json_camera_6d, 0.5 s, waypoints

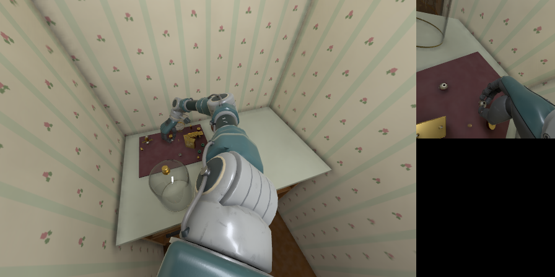R -225 4 841, 0 66 75, -83 43 -37, 12, tips 15 33 124, 24 60 126, 6 58 125, -10 41 57, -22 41 51. Base. Head -73 49. Camera 695, 0 -66 -75
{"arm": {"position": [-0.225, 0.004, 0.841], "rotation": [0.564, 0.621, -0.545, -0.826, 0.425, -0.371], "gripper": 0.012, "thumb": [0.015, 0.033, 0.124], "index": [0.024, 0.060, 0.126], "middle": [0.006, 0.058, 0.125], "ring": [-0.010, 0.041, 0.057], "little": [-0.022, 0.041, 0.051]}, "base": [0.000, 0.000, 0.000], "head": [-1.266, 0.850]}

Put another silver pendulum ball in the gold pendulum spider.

{"arm": {"position": [-0.267, -0.003, 0.838], "rotation": [0.205, 0.731, -0.650, -0.979, 0.157, -0.133], "gripper": 0.000, "thumb": [0.016, 0.044, 0.121], "index": [0.023, 0.054, 0.123], "middle": [0.006, 0.055, 0.124], "ring": [-0.010, 0.042, 0.056], "little": [-0.021, 0.041, 0.051]}, "base": [0.000, 0.000, 0.000], "head": [-1.266, 0.850]}
